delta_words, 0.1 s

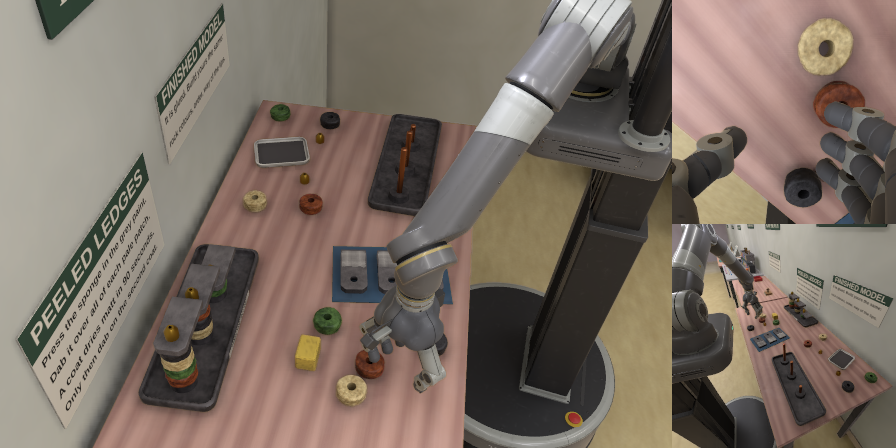R 138 949 643, 0 100 0, -58 0 82, 68, tips 0 -47 176, 30 44 178, 0 45 178, -30 44 178. Base. Camera 1027, 1 69 72, 100 -2 0

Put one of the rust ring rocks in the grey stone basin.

R left 11 up 1 away 7 ccw 5 open 1t500499500i500500500m500500500r500500500 B500500500
